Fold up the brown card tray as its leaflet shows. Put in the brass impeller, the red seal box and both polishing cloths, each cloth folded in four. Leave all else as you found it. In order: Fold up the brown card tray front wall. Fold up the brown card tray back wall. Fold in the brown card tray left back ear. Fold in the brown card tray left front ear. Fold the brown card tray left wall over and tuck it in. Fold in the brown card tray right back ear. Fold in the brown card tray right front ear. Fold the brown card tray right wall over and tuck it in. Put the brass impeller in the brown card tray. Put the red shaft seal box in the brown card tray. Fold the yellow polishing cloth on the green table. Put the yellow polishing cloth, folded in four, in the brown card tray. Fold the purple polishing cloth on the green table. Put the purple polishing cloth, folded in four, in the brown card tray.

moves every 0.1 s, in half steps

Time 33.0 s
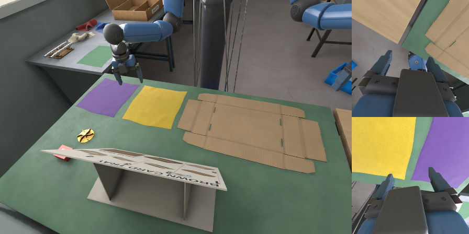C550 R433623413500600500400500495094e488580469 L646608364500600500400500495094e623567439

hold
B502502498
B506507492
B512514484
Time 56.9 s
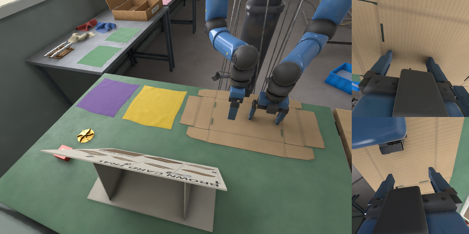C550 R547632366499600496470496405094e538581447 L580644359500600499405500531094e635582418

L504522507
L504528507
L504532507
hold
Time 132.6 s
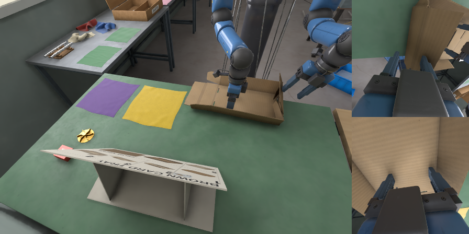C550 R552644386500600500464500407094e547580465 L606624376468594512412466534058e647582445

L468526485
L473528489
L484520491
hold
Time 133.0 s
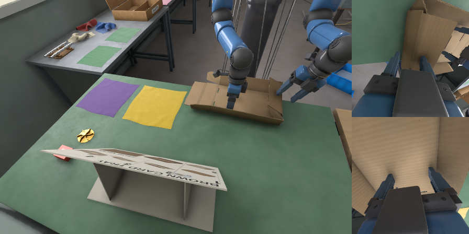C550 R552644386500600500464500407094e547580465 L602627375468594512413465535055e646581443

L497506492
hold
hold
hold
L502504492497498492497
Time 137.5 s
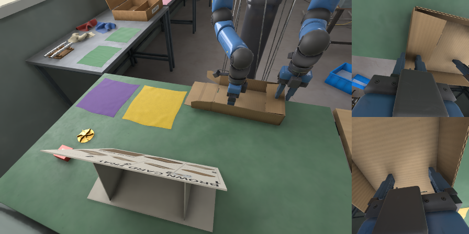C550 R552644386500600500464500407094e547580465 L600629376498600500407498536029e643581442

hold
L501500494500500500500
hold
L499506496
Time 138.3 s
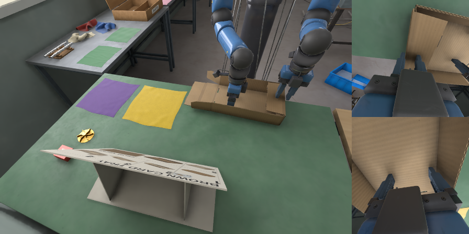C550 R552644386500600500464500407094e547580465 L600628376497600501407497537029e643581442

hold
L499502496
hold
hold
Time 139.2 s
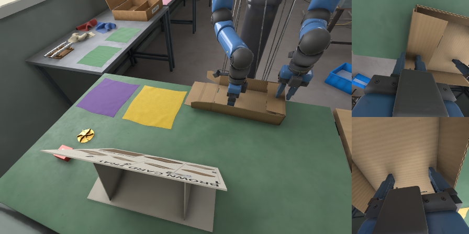C550 R552644386500600500464500407094e547580465 L600627376499600500407499536033e643581442

L499506496499500498506
L498510497
L498516497
L498518497502500499500
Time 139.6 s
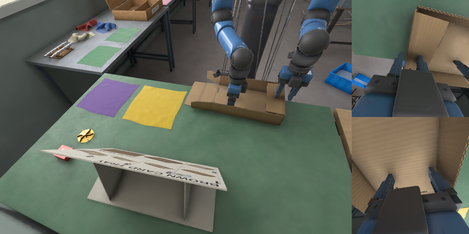C550 R552644386500600500464500407094e547580465 L600628376500600500407500536039e643581442

L499520496
L499522496
L498522497
L499518498
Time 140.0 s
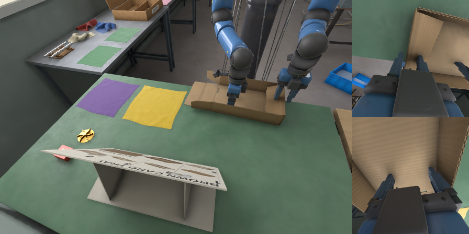C550 R552644386500600500464500407094e547580465 L600630376500600500407500536039e643581442

L501516497
L501514497
hold
hold
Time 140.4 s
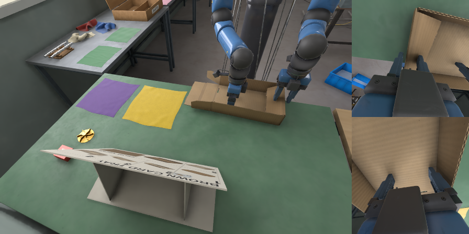C550 R552644386500600500464500407094e547580465 L600631376499600500407499536039e643581442

L499518496501500497494
L499528496
L499530496
L502528496
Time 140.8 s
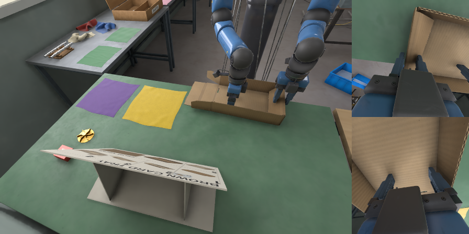C550 R552644386500600500464500407094e547580465 L600634375500600500407500536033e643581442

L505524497502500499494
L505522497
L507518496502500499494
L506514494
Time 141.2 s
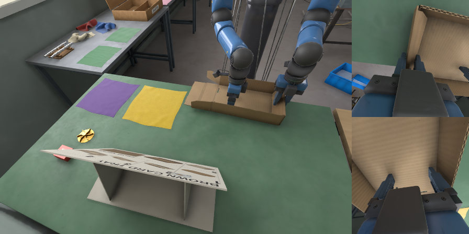C550 R552644386500600500464500407094e547580465 L600637375499600500407499536024e643581442

L507514496501500497494
hold
R500526500 L508514494499500496494
hold
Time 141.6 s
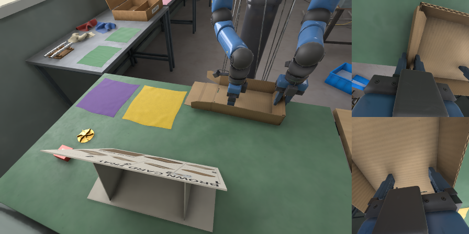C550 R552644386500600500464500407094e547580465 L600637375498600501407497536022e643581442

L507514496498500494504
L507514496498500494490
L508512494
L508508494496500491490
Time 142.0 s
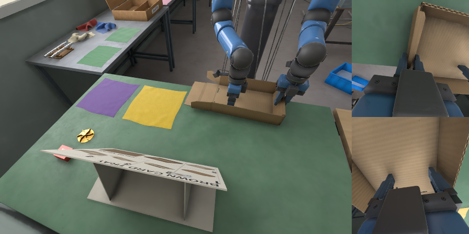C550 R552644386500600500464500407094e547580465 L600637375496600502407495536020e643581443

L508508494498500489490
L508508494498500489490
R500524500
hold
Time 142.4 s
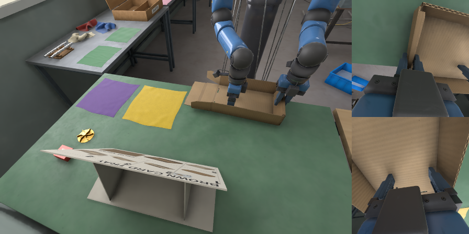C550 R552644386500600500464500407094e547580465 L601637375495600502407495536019e643581443

hold
hold
hold
hold
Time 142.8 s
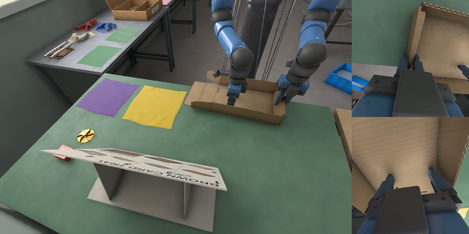C550 R552644386500600500464500407094e547580465 L601637375495600502407495536019e643581443

L504506495497500488510
L501506497497500488511
L497508499
L496510498496500491512
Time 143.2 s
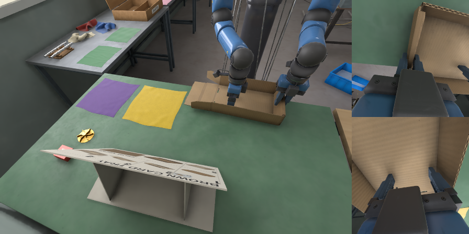C550 R552644386500600500464500407094e547580465 L601637375496600502407496536019e643581443

L496518498
L499522498
L501524497
L502522496501500497469
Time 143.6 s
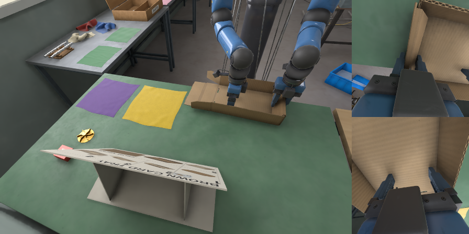C550 R552644386500600500464500407094e547580465 L600641376499600500407499536031e643581443

L504514495
L506508494
L507504493
L509502492
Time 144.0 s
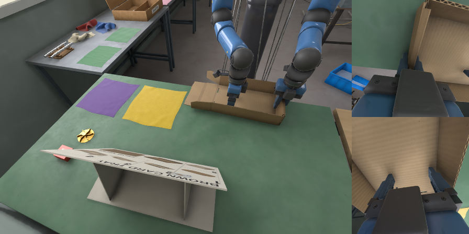C550 R552644386500600500464500407094e547580465 L601642375498600501407498536013e643581443

hold
hold
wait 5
L499506496
L499510496
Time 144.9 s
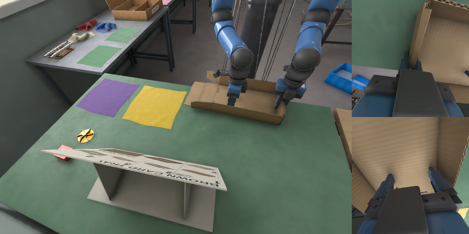C550 R552644386500600500464500407094e547580465 L602642375500600500407500536013e643581443

L499516496
L501522494
L501528494
R498526501 L501532494
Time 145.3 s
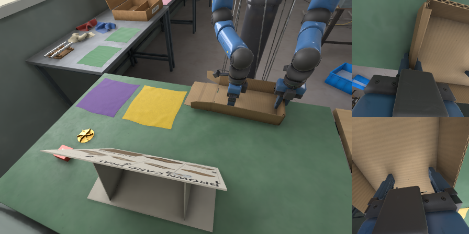C550 R552644386500600500464500407094e547579464 L602642375500600500407500536013e643581442

R498528501 L501534494
hold
hold
hold
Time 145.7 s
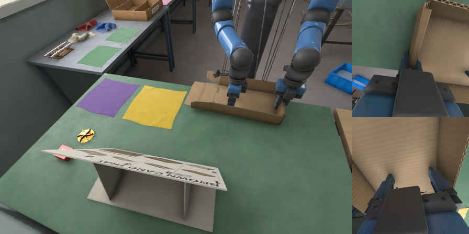C550 R552644386500600500464500407094e547579464 L602642375500600500407500536013e643581442

L502534496500500500505
L502530496
L502528496
hold
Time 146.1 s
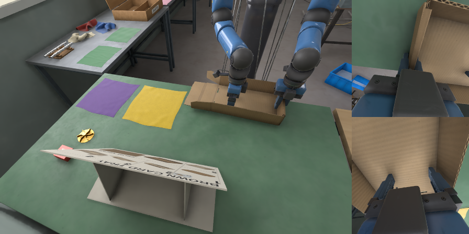C550 R552644386500600500464500407094e547580464 L602643375500600499407500536014e643581443

L501526497502500499505
hold
hold
L501526497
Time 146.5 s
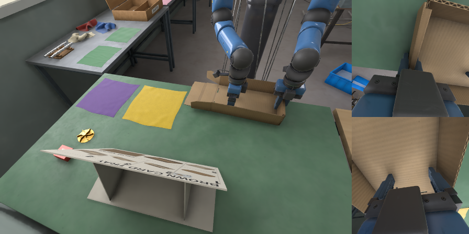C550 R552644386500600500464500407094e547580465 L602643375500600499407500536013e643581443

hold
hold
hold
R499518503 L502512499504500499523
R501508504500500500496 L503502501506500498500
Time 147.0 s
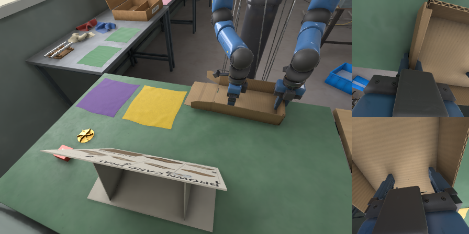C550 R552644386500600500464500407094e547580465 L602643375500600499407500536013e643581443

R499498506 L503496501
R499490506 L501488502
R499482503 L499472503
R498478501 L499460503
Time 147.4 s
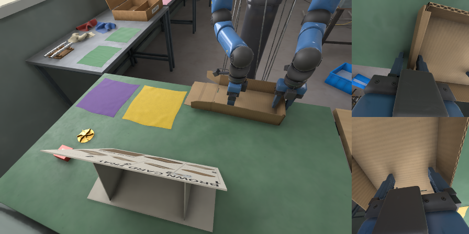C550 R552641386500600500464500407090e547580466 L602640375501600501407500536036e643581443

R496474501500500500496 L498446501
R494468499 L497436499
R494464499500500500496 L496436498500506500500
R492460498 L494444499500512500507
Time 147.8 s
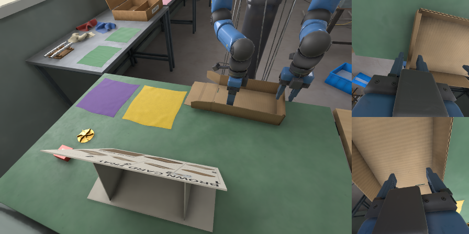C550 R551634387500600500464500407082e547580466 L601627375500600501407500538036e642581442

R493456500501500502496 L491466501502522499500
R493456500 L487488502502530499512
R489462498500500500496 L487500502500534500500
R482470495 L487502499500534500505
